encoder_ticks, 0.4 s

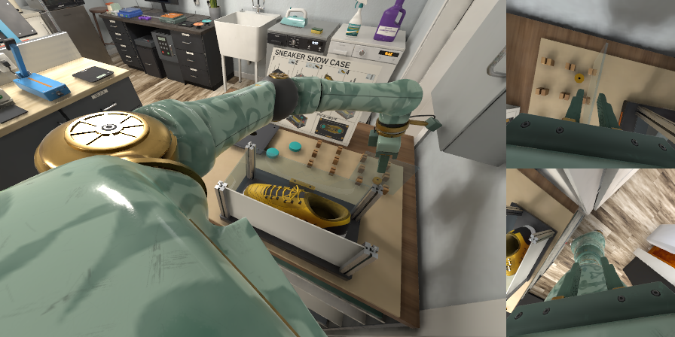R joints 121 37 -82 136 158 -112 147, 262 -122 1187, 0 0 -100, -17 -99 0, 38. L joints 83 27 -82 58 112 -86 -5, 629 181 976, 14 -25 -96, -87 -50 0, 26. Torso joints 376. Base. Head 57 49. Camera 95 65 1410, 35 55 -76, 84 -54 0
3419,2473,1118,3597,3840,779,3716,38,2991,2352,1120,2713,3326,1072,1985,26,376,0,0,2048,2699,2610

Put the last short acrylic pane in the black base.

3419,2473,1118,3597,3840,779,3716,38,2990,2352,1121,2713,3326,1071,1986,0,376,0,0,2048,2698,2609
